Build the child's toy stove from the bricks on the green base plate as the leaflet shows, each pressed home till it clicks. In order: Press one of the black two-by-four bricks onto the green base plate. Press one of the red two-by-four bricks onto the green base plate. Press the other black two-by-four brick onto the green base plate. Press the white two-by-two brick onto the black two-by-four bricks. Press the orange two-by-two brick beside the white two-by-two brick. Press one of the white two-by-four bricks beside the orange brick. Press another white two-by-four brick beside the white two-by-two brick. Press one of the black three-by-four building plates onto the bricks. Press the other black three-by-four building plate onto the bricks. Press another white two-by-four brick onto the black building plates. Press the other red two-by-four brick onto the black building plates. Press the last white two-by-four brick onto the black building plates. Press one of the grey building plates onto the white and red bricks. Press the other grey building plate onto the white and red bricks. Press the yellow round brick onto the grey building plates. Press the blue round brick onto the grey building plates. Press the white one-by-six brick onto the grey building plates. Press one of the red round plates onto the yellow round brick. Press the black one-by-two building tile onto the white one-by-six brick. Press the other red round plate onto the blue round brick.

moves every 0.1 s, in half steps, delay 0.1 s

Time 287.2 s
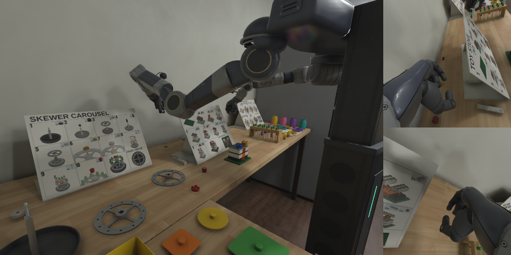C513 R576547564500600500448500586006t518532607i518562608m507544574r490540566l479539560e663480515 L470538486530595490468501405015t517474606i518432608m506456574r490460566l478461559e494518417

L524584455497530495500e507522486
L536584454497530495500
L545582458497528497500
L550582461495526497500
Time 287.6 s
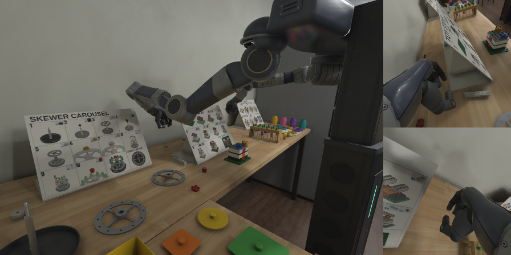C513 R576547564500600500448500586006t518532607i518562608m507544574r490540566l479539560e663480515 L474556476532593481447501415015t517474606i518432608m506456574r490460566l478461559e495523414

L551582463495524497500
L552580467497522497500
L549578472500520498500
L540574478498516499500
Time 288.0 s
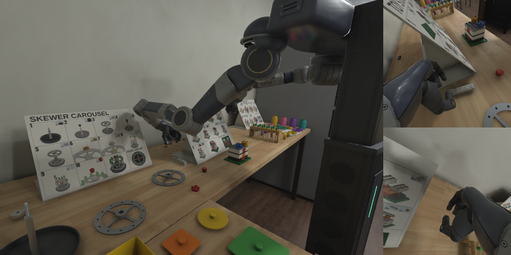C513 R576547564500600500448500586006t518532607i518562608m507544574r490540566l479539560e663480515 L485575468529592473432500427015t517474606i518432608m506456574r490460566l478461559e502533410

L525556486498510500500
L514536490500504500500
L507518494
hold
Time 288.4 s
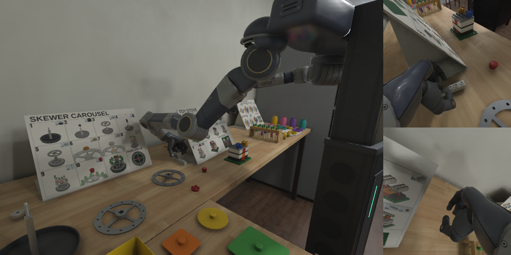C513 R576547564500600500448500586006t518532607i518562608m507544574r490540566l479539560e663480515 L491588464528591469426500433015t517474606i518432608m506456574r490460566l478461559e506537409

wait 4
L502498500
hold
L502498500
hold
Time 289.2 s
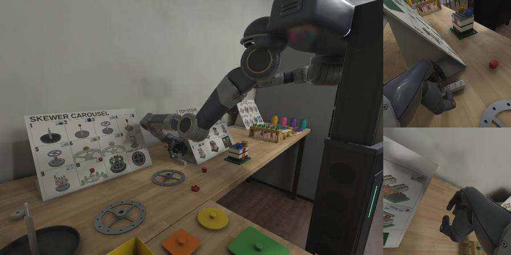C513 R576547564500600500448500586006t518532607i518562608m507544574r490540566l479539560e663480515 L491589464528591469426500433015t517474606i518432608m506456574r490460566l478461559e506537409

hold
L502504500
L502510500500502502500
L502516500
L502520500
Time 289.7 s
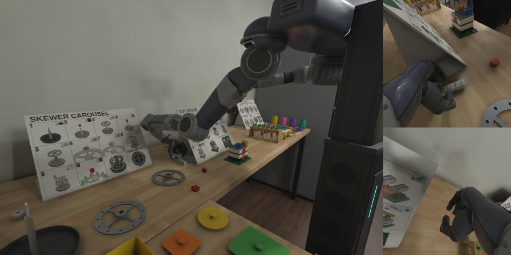C513 R576547564500600500448500586006t518532607i518562608m507544574r490540566l479539560e663480515 L491590465527591469425500434015t517474606i518432608m506456574r490460566l478461559e506537409

L501520498
L501516498
hold
hold
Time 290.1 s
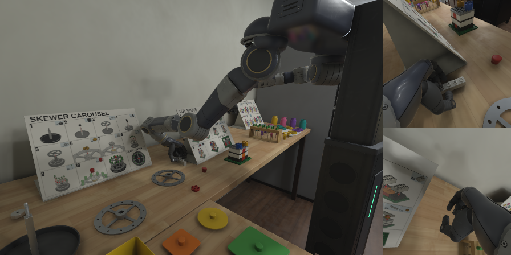C513 R576547564500600500448500586006t518532607i518562608m507544574r490540566l479539560e663480515 L491594465526592470425500434015t517474606i518432608m506456574r490460565l478461559e506537410

Lt500495500i500505500
hold
Li500505500
Li500505500
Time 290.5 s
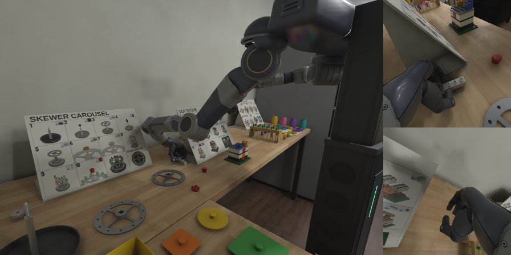C513 R576547564500600500448500586006t518532607i518562608m507544574r490540566l479539560e663480515 L491594465526592470425500434009t517470606i518436608m506456574r490460565l478461559e506537410

Lt500499500i500505500
Li501505500
Lt500503500i501505500
Lt501497498i501504498m500500499r500500501l501500499
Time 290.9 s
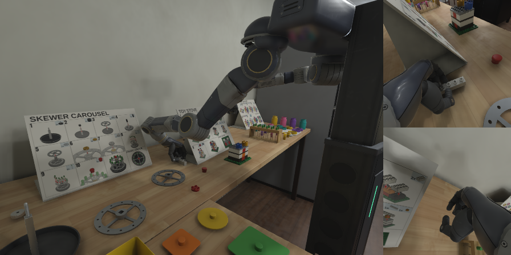C513 R576547564500600500448500586006t518532607i518562608m507544574r490540566l479539560e663480515 L491594465526592470425500434006t517469607i518440608m506456574r490460565l478461559e506537410

Lt501491496i501508495m500500497r500499498l501500497
Lt502485493i502511492r500500497
Li502511493m500500497r500500497
Lt501486493i503513492m500500497r500500497l501500498
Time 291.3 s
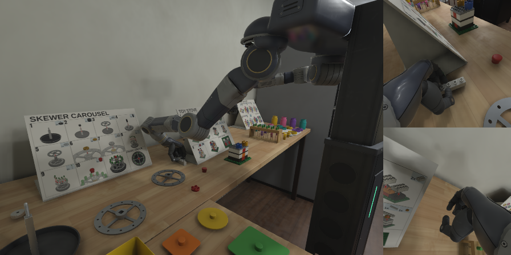C513 R576547564500600500448500586006t518532607i518562608m507544574r490540566l479539560e663480515 L491594465526592470425500434004t518468606i518441608m506456571r490459562l479461557e506537410

Lm500500497r500500497l501499498
Li503514492m500500497l500499498
Lm500500497r500499497l500500498
L503494497m500500497l500500498
L501478496
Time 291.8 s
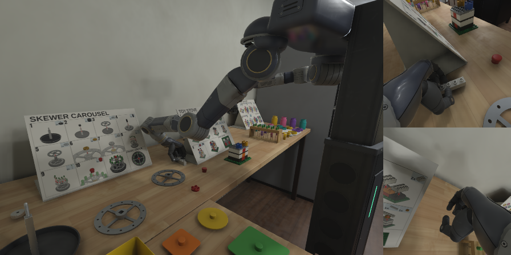C513 R576547564500600500448500586006t518532607i518562608m507544574r490540566l479539560e663480515 L491594465526592470425500434004t518467606i518441608m506456567r490459559l479460554e506537410

L496462482500496500500t501488494i503513493m500500497r499499498l500499498
L491454463500490500500t501493497i502509496e499512461
L486454442500482498500t500494497i500508496m500499498
L482458424500474498500r500499499l500499499
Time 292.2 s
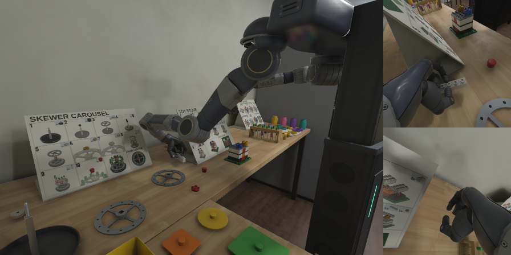C513 R576547564500600500448500586006t518532607i518562608m507544574r490540566l479539560e663480515 L490587461527592470428499431003t518467606i522442608m506456564r490458557l478459552e507539405

L486464423500468500500t501492496i500509494
L495468435500464500500t501491496i502511494
L506468457500462498500t501490495i502512493e530524454
L520466481498462499500t501488494i503513492e526518455
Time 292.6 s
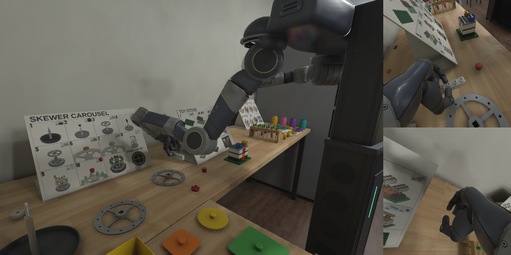C513 R576547564500600500448500586006t518532607i518562608m507544574r490540566l479539560e663480515 L487579446534592479446500416004t518467606i518441608m506455563r490457556l478458551e513546392

L533462502498464500500t501487493i503514491e533518467
L543458518500464500500
L553456533500464498500t501486493i500515491
L560454545500464498500t502486493
